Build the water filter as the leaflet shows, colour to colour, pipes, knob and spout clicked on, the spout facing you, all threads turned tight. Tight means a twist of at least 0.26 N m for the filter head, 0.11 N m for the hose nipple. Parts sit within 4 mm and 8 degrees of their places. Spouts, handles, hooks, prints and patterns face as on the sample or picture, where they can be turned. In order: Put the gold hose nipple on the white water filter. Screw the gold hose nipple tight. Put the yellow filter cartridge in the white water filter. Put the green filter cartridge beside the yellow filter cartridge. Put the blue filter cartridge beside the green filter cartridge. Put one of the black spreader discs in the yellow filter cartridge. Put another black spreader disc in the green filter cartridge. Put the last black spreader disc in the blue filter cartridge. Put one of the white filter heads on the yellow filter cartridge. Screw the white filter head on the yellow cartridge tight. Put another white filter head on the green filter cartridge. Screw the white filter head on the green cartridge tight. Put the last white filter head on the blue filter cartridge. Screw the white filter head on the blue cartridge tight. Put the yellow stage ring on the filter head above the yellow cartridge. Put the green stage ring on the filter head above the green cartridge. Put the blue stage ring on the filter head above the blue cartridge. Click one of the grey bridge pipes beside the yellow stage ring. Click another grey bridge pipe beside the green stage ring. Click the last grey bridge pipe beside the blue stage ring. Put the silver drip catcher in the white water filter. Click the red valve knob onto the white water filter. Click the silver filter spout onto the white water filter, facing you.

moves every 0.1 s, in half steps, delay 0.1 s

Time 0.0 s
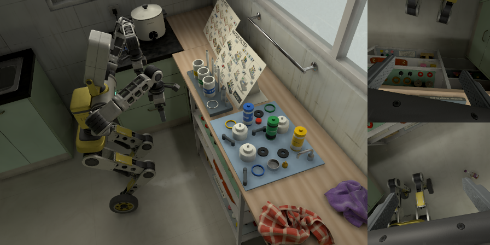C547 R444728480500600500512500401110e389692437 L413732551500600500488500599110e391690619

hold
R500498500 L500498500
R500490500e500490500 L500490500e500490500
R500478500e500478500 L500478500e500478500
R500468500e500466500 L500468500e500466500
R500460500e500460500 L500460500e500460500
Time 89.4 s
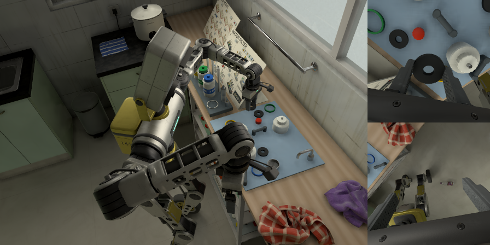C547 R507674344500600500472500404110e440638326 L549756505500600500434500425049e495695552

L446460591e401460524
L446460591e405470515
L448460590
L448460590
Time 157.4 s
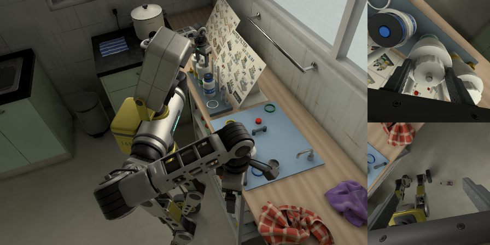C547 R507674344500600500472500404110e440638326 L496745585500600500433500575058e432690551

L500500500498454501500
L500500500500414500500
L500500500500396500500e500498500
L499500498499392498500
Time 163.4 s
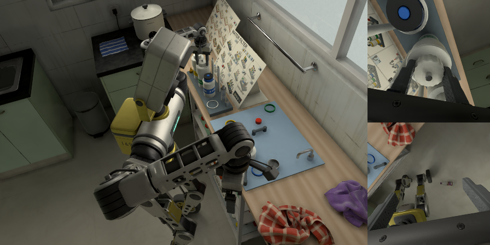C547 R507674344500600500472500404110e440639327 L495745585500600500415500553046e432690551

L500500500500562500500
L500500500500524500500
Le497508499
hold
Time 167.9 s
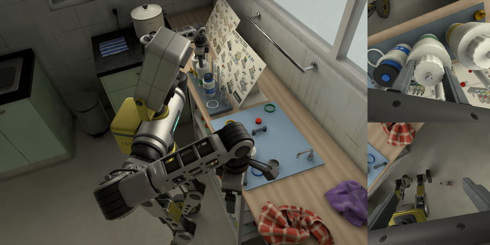C547 R507674344500600500472500404110e440638326 L495745585500600500529500596046e432683551

L500500500500586500500e501510502
L500500500500604500500
L500500500500608500500
L500500500500608500500e497506499
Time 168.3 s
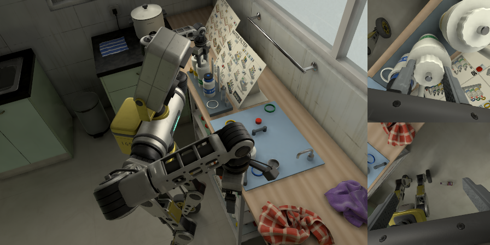C547 R507674344500600500472500404110e440638326 L495745585500600500579500561046e432684551

L500500500500608500500
L500500500502608499500e497508499
L500500500502608499500
L500500500502608499500e497508499
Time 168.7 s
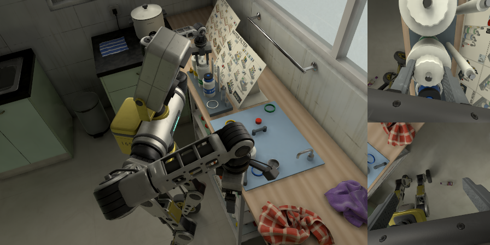C547 R507674344500600500472500404110e440638326 L495745585500600500599500485046e432686551

L499500498502608499500
L499500498502608499500e497508499
L499500498500608500500
L500500500500608500500e497506499
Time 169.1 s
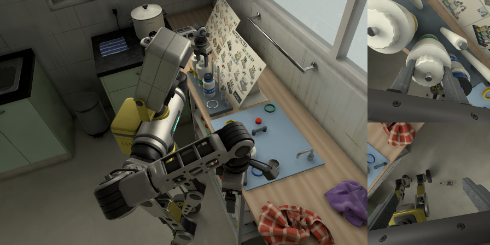C547 R507674344500600500472500404110e440639327 L496745585500600500557500418046e432687551

L500500500500610500500
L498500501502610499500e497508499
L498500501502608499500
L498500501502608499500e497508499
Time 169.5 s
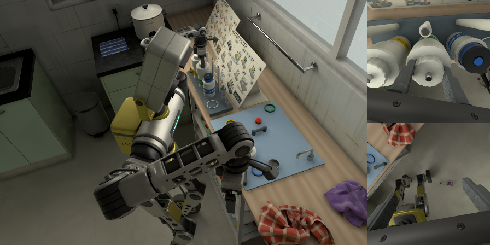C547 R507674344500600500472500404110e440638326 L496745585500600500480500402046e432688551

L498500501502608499500
L498500501502608499500
L498500501502608499500e497508499
L498500501502608499500
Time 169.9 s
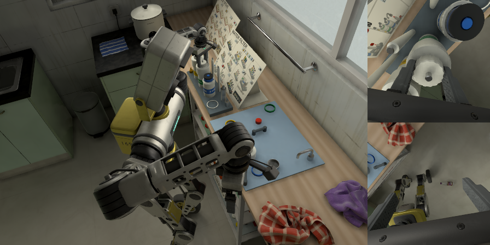C547 R507674344500600500472500404110e440638326 L495745585500600500415500447046e432689551

L498500501502608499500
L500500500502608499500e500504500
L500500500502608499500
L500500500500608500500e500506500
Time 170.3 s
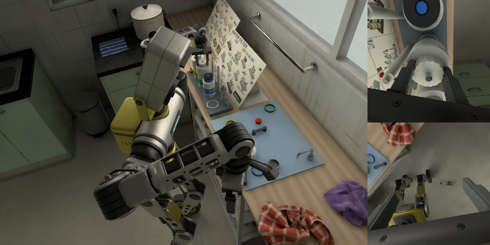C547 R507674344500600500472500404110e440638326 L495745585500600500401500515046e432689551

L500500500500602500500
L500500500500564500500
L500500500499524498500
hold
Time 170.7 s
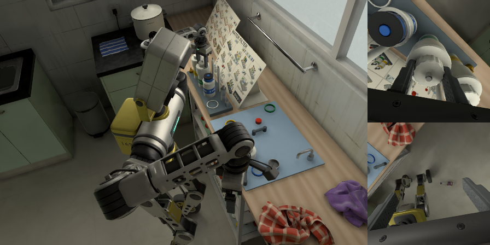C547 R507674344500600500472500404110e440638327 L495746585500600500433500574046e432690551

hold
L500500500500498500512
hold
L500500500499500498500
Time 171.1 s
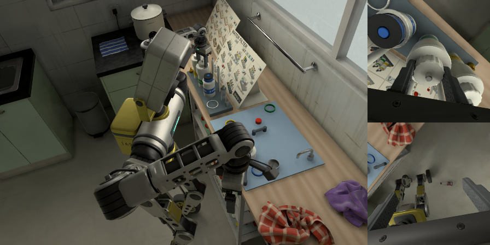C547 R507674344500600500472500404110e440638327 L495746585499600500433500574058e432690551

hold
L500500500500492500500
L500500500500454500500e497504499
L500500500500416500500
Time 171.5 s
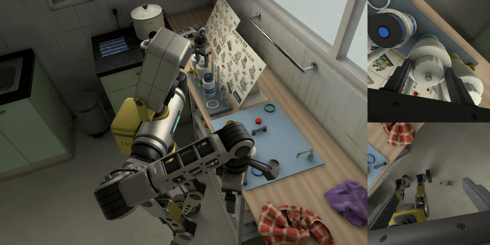C547 R507674344500600500472500404110e440638326 L495746585500600500428500570058e432690551

L500502500500396500500
L500500500500392500500e500502500
L502498499500392500500
L500500500500392500500
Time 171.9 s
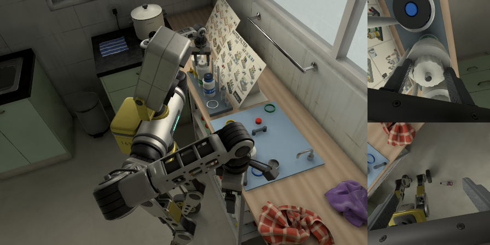C547 R507674344500600500472500404110e440638326 L495746585500600500400500500058e432690551

L500500500500392500500e500498500
L500500500500390500500
L500500500499390498500
L500500500500392500500e500500500
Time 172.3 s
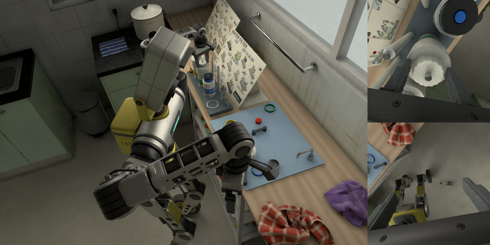C547 R507674344500600500472500404110e440638326 L495746585500600500431500427058e432688551

L500500500500392500500
L501500502500392500500
L498500501500392500500e500498500
L500500500500392500500
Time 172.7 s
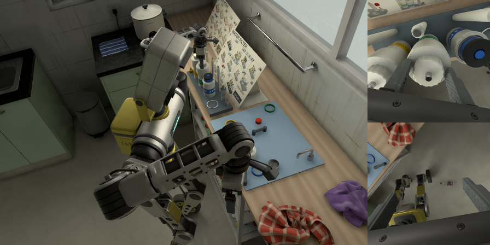C547 R507674344500600500472500404110e440638326 L495746585500600500505500400058e432688551

L500500500500390500500e500498500
L500500500500390500500
L502500499500392500500e500500500
L500500500500392500500
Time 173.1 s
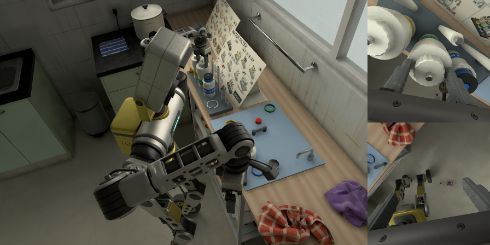C547 R507674344500600500472500404110e440638326 L495746585500600500576500435058e432687551

L500500500500392500500
L500500500500392500500e496494498
L500500500500392500500
L500500500500390500500e503496501
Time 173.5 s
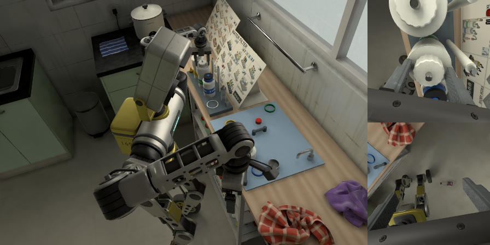C547 R507674344500600500472500404110e440638326 L495746585500600500599500510058e432686551

L500500500500390500500
L500500500499392498500e500498500
L500500500500392500500
L500500500500392500500
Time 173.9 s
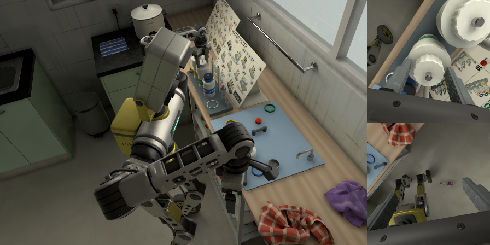C547 R507674344500600500472500404110e440638326 L495745585500600500568500573058e432685551

L499500498500392500500e499492498
L500500500500398500500
L500500500500436500500
hold
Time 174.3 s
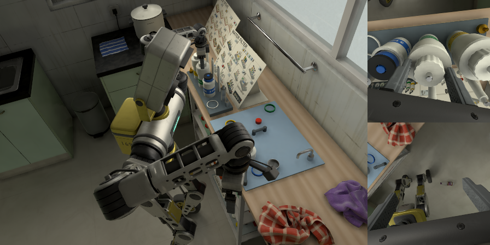C547 R507674344500600500472500404110e440638326 L495746585500600500490500599058e433682550

L500500500
L500500500499500498483
hold
hold
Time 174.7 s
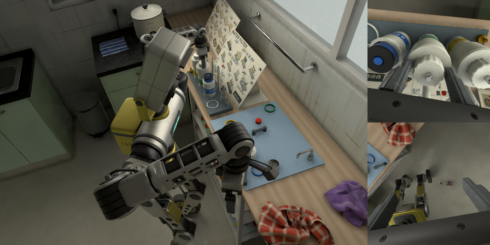C547 R507674344500600500472500404110e440638326 L495746585500600500486500599050e433682550

hold
L500500500500508500500
L500500500500546500500e501508502
L500500500500586500500
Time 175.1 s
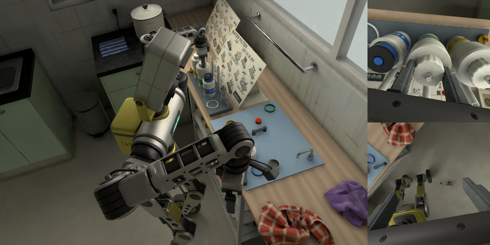C547 R507674344500600500472500404110e440638326 L495746585500600500492500600046e432683550

L500500500500606500500e501510502
L500500500501610502500
L500500500501610502500e501510502
L500500500501610502500
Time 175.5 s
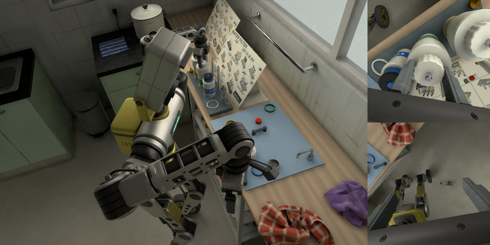C547 R507674344500600500472500404110e440638327 L495746585500600500565500576046e432685551

L500500500502610499500e501508502
L500500500502610499500
L500500500502610499500e497506499
L500500500502610499500
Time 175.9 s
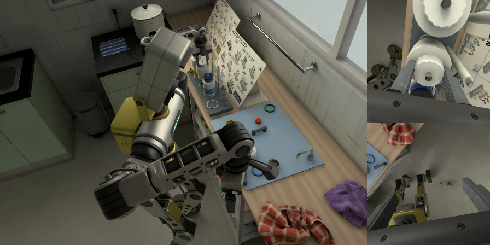C547 R507674344500600500472500404110e440638326 L495746585500600499600500505046e432686551

L500500500502608499500e497508499
L500500500502608499500
L500500500502610499500e497506499
L500500500502610499500
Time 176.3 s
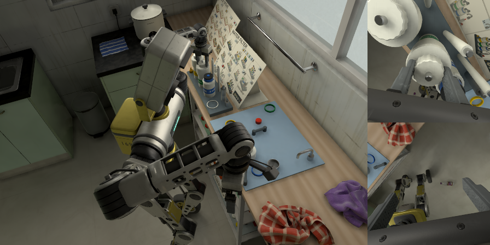C547 R507674344500600500472500404110e440638326 L495746585500600499572500431046e432687551

L500500500502610499500e497508499
L500500500502610499500
L500500500502610499500e497508499
L500500500502610499500
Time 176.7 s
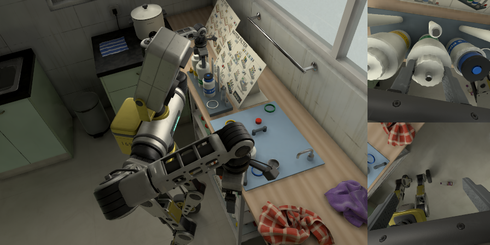C547 R507674344500600500472500404110e440638326 L495746585500600500498500400046e432688551

L500500500502610499500e497508499
L500500500499610498500
L500500500499610498500
L500500500500610500500e500504500
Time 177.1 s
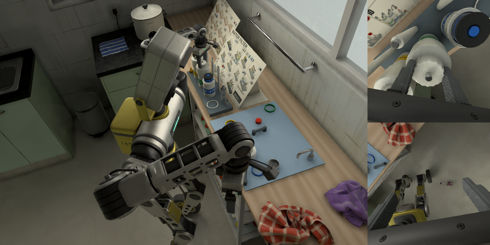C547 R507674344500600500472500404110e440638326 L495746585500600500433500426046e432689551

L500500500500610500500
L500500500500608500500
L500500500500594500500e497506499
L500500500500582500500
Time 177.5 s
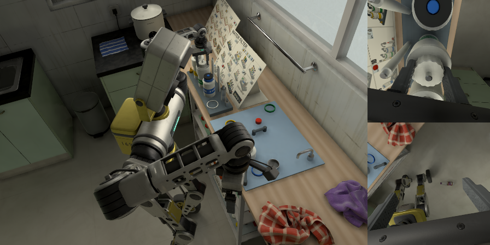C547 R507674344500600500472500404110e440638327 L495746585500600500400500497046e432689551

L500502500500578500500
L499502498500572500500
L499500498500546500500
hold
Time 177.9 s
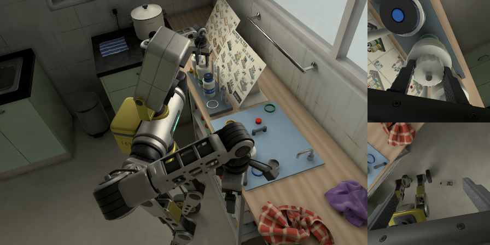C547 R507674344500600500472500404110e440638326 L495746585500600500414500551047e432689551

hold
L500500500
L500500500500506500514
hold
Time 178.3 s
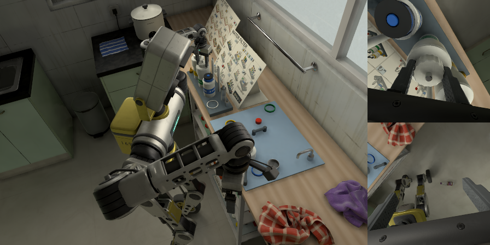C547 R507674344500600500472500404110e440638326 L495746585500600500416500554048e432689551

hold
hold
hold
hold
L500486500e500504500
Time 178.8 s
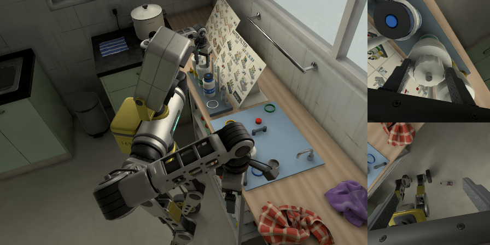C547 R507674344500600500472500404110e440638326 L495746585500600500417500556060e432689551

L502470499
L512452493500496500500
L525444483500490500500
L544450468500482500500
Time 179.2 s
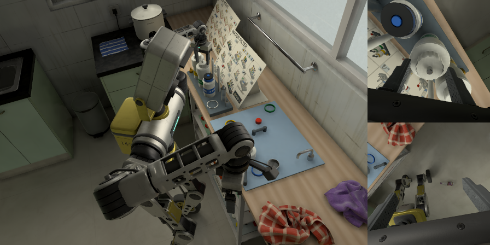C547 R507674344500600500472500404110e440638326 L497738584500600500416500554060e434687551

L561464454500476500500
L575480441500470500500e548498519
L582494430498466501500e558502520
L583500423499466498500e561500518
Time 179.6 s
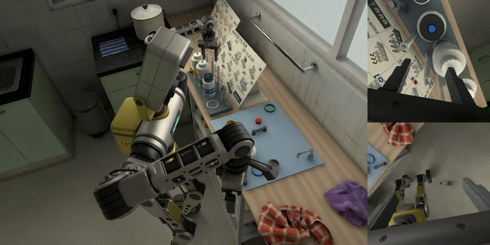C547 R507674344500600500472500404110e440638327 L511732573500600500407500537060e444686555

L577502417499464498500e562500515
L570504414499464498500e565504513
L567508411500464500500e569508511
L563510409500464500500
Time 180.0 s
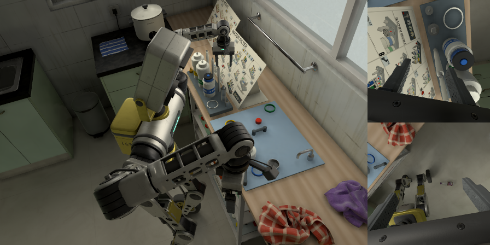C547 R507674344500600500472500404110e440638326 L527732555500600500401500511060e458686558

L558512404499462498500
L552516401499462498500
L546520400497464499500
L538524398497464499500
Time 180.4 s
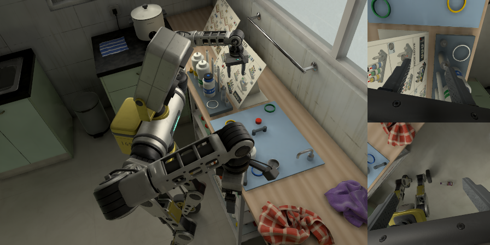C547 R507674344500600500472500404110e440638326 L539736534500600500401500484060e474688558

L533526396500464500500
L528530396500462500500
L523532395500462500500
L517532393499462498500
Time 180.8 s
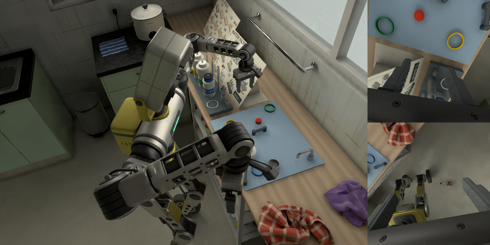C547 R507674344500600500472500404110e440638326 L546742511500600500409500458060e491692554

L510532393499462498506
L504534394498462501500
L499534394498462501500e574522453
L492534394500462500500
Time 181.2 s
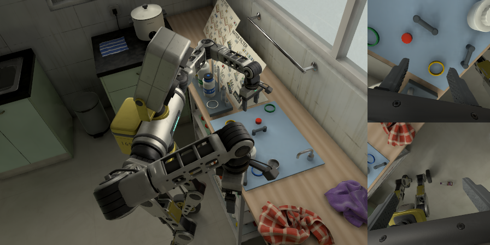C547 R507674344500600500472500404110e440638326 L548748490500600500422500437066e504697548

L488532394499462498500
L481536398499460498500
L477536403498460501500
L476534414498466501500
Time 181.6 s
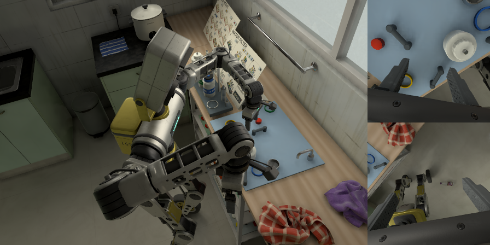C547 R507674344500600500472500404110e440638326 L545755468500600500443501418066e519703535

L478532430500472500500
L482526453500480500500
L489518472500488500500
L496510489497494499500
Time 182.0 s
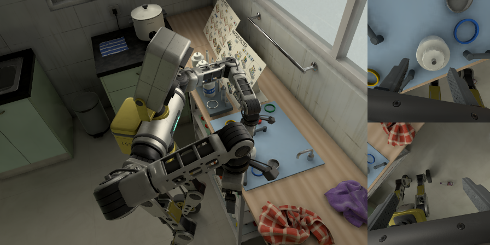C547 R507674344500600500472500404110e440638326 L540763452500600501463500407066e527710522

hold
L500500500500500500500
L500498500
hold
